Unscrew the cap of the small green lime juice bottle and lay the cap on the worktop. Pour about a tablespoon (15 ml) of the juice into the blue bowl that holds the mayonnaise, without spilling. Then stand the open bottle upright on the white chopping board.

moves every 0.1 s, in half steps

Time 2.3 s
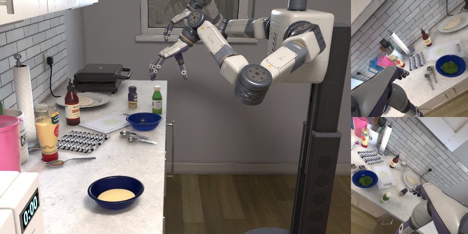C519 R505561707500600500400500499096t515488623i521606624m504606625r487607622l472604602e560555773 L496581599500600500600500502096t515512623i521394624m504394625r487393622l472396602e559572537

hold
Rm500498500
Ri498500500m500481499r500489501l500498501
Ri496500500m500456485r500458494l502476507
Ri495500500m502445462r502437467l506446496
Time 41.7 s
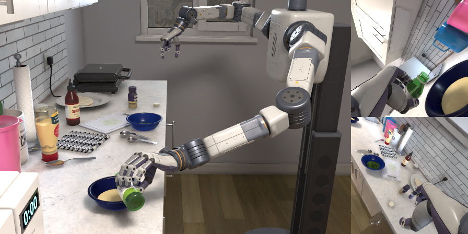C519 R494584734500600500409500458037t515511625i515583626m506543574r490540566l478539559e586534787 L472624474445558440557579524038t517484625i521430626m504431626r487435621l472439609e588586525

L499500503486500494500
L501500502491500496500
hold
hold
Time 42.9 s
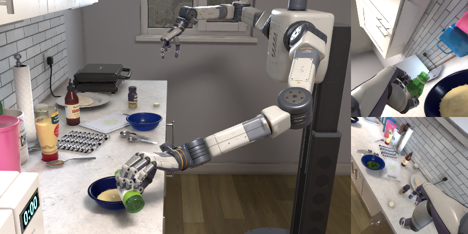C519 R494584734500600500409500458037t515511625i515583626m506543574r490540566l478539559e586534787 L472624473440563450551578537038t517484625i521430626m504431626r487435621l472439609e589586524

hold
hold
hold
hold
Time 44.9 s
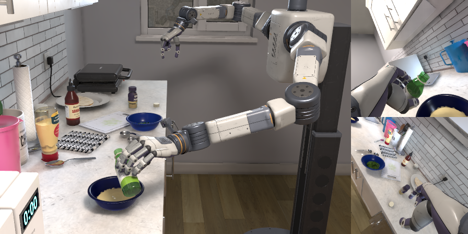C519 R494584734500600500409500458037t515511625i515583626m506543574r490540566l478539559e586534787 L470615483431566470542570558038t517484625i521430626m504431626r487435621l472439609e593581521

L480482583536506513500
L477490594536508513500
L477496598535510511500e494506506
L476496601537510510500e490508507
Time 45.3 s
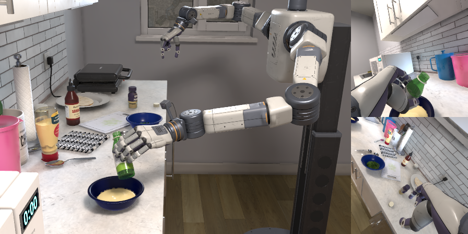C519 R494584734500600500409500458037t515511625i515583626m506543574r490540566l478539559e586534787 L465613504425565491541557572038t517484625i521430626m504431626r487435621l472439609e593582521

L477494598535508511500e488514511
L476496601536510513500e486524516
L475494599536510513500e485524519
L476496601538510512500e483528523
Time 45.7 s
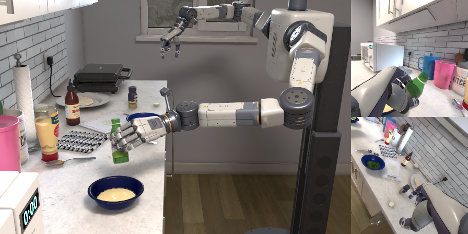C519 R494584734500600500409500458037t515511625i515583626m506543574r490540566l478539559e586534787 L460612525419558513541540582038t517484625i521430626m504431626r487435621l472439609e590586524

L477496598537510510500e480532526
L476498601537510510500e477534530
L476496601536510513500e476536535
L475498602535510511500e476538540
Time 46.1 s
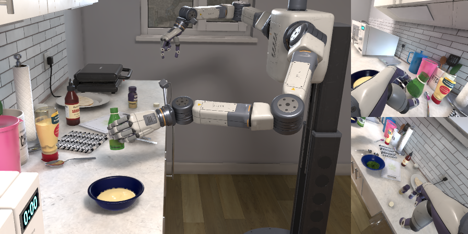C519 R494584734500600500409500458037t515511625i515583626m506543574r490540566l478539559e586534787 L454611547417545532545521587038t517484625i521430626m504431626r487435621l472439609e586593530

L475500603531512508500e472536542
L474500604524516508500e470530541
L473502607516520505500e467520540
L473504607508524503500e463512538
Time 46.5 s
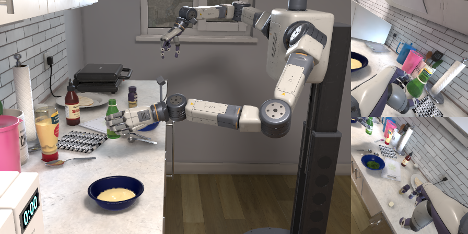C519 R494584734500600500409500458037t515511625i515583626m506543574r490540566l478539559e586534787 L449611570420535549555509583038t517484625i521430626m504431626r487435621l472439609e579599539

L473504607504526500500e459504533
L472506605503526501500e456498532
L470506606500528500500
L471506608500528500500
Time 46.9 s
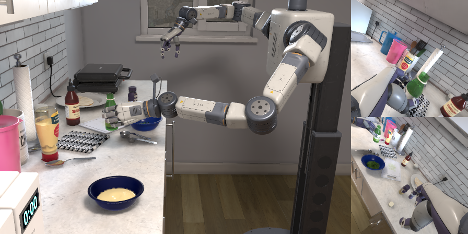C519 R494584734500600500409500458037t515511625i515583626m506543574r490540566l478539559e586534787 L443612592431534564570508571038t517484625i521430626m504431626r487435621l472439609e570599546

L472504605500528500500
L473506607500528500500
L472506605500528500500
L473510607500526500500e442470549
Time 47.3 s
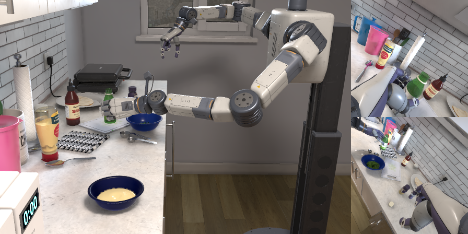C519 R494584734500600500409500458037t515511625i515583626m506543574r490540566l478539559e586534787 L437614615445534577583508555038t517484625i521430626m504431626r487435621l472439609e560596555

L472516605498524501500e442472558
L474526600497520499500
L477534589499516498500
L481536576500510500500
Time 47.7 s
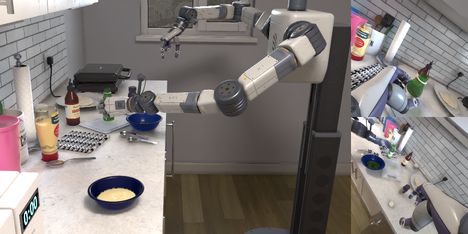C519 R494585734500600500409500458037t515511625i515583626m506543574r490540566l478539559e586534787 L432619636456534583590508544038t517484625i521430626m504431626r487435621l472439609e549592569

L487536557500506500500
L491530543500504500500
L494518523
hold
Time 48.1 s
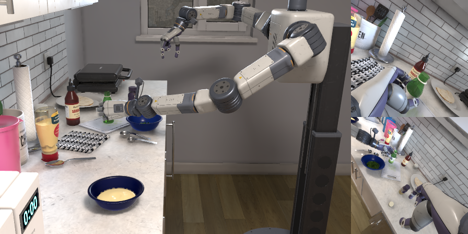C519 R494584734500600500409500458037t515511625i515583626m506543574r490540566l478539559e586534787 L431625644458534584591509541038t517484625i521430626m504431626r487435621l472439609e546593581

hold
hold
hold
hold
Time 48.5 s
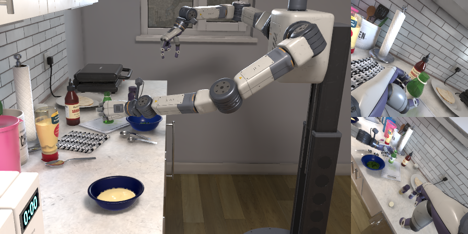C519 R494584734500600500409500458037t515511625i515583626m506543574r490540566l478539559e586534787 L431624643458534584591509541038t517484625i521430626m504431626r487435621l472439609e546593581

L500508500
L500516500
L500520500
L501516502
